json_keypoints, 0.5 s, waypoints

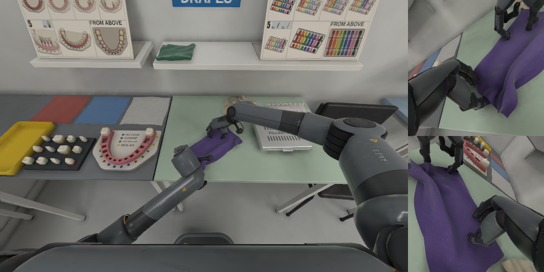R 611 -67 797, 0 -1 -100, 24 97 -1, 39, tips 17 19 123, 26 75 124, 6 75 125, -13 40 67. L 460 78 800, 1 -2 -100, -94 -35 0, 46, tips 17 -16 124, 26 -78 125, 6 -78 125, -13 -40 67. Base. Head 0 52. Camera 125 0 1421, 61 0 -79, 0 -100 0
{"right": {"points": [610.9, -66.6, 916.9, 604.2, -95.9, 797.0, 618.4, -38.8, 796.7], "thumb": [16.7, 19.4, 123.5], "index": [26.1, 74.9, 124.2], "middle": [5.6, 74.7, 124.6], "ring": [-13.1, 39.8, 66.8]}, "left": {"points": [459.1, 80.2, 920.3, 428.9, 66.6, 800.3, 490.5, 89.6, 800.2], "thumb": [16.6, -15.6, 123.9], "index": [26.3, -77.6, 125.0], "middle": [5.6, -78.0, 124.7], "ring": [-13.1, -39.8, 67.1]}, "base": [0.0, 0.0, 0.000], "head": [0.001, 0.909]}

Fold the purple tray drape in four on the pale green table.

{"right": {"points": [611.4, -66.6, 915.9, 604.4, -96.1, 796.1, 618.6, -38.9, 795.6], "thumb": [16.6, 19.5, 123.5], "index": [26.1, 74.4, 124.8], "middle": [5.6, 74.7, 124.7], "ring": [-13.1, 39.8, 66.9]}, "left": {"points": [460.6, 80.6, 915.9, 427.8, 66.0, 796.0, 494.5, 90.9, 795.9], "thumb": [16.6, -12.6, 123.9], "index": [26.3, -80.7, 125.0], "middle": [5.6, -81.0, 124.7], "ring": [-13.2, -40.4, 67.1]}, "base": [0.1, 0.0, 0.000]}
